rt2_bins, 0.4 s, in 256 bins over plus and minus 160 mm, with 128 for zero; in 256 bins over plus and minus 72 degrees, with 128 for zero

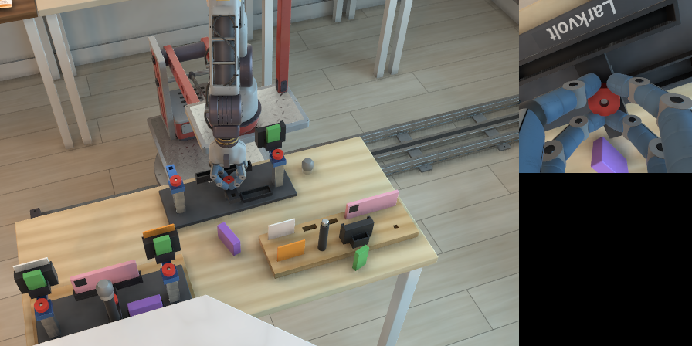R 630 -116 82, 0 0 -100, 36 93 0, 5, tips 19 -11 146, 18 9 146, -18 6 146, -18 -7 146. Base. Camera 1684 -419 1311, -63 23 -74, 35 94 0

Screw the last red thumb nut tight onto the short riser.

0 128 128 128 128 128 45 255 127 130 128 128 124 126 128 124 126 128 131 126 128 128 128
